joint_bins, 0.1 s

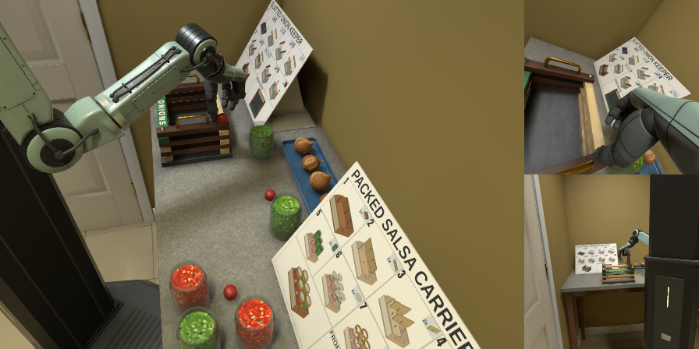R joints -64 2 110 14 -78 -22, 231 465 139, 0 0 -100, 4 100 0, 47, tips 23 17 150, 31 83 150, 8 83 149, -13 48 79. Torso joints 828. Base. Camera 674 -303 711, -28 68 -68, 91 40 2

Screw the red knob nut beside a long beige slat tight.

131 131 125 130 128 125 76 128 130 128 128 128 128 128 128 128 128 128 128 128 128 128 128
